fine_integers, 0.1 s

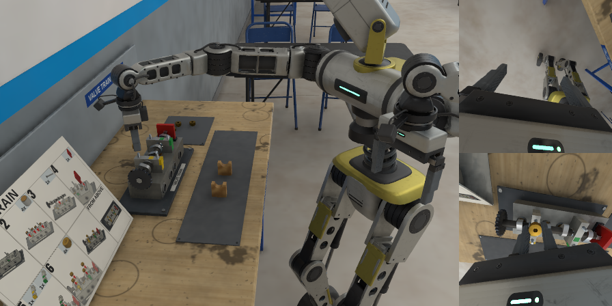R 599 -341 158, -1 0 -100, -22 -98 0, 24. L 257 311 292, 0 0 -100, 0 -100 0, 110. Base. Camera 833 748 745, -38 -77 -50, -89 46 -4
59869,-34124,15820,31206,-3492,-102,2378,25731,31109,29159,-31409,-4,-6,11000,0,0,0

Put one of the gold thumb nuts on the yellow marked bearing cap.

59791,-34190,15220,31198,-3553,-69,1375,25733,31084,29183,-31415,-7,-11,11000,-28,-2,2
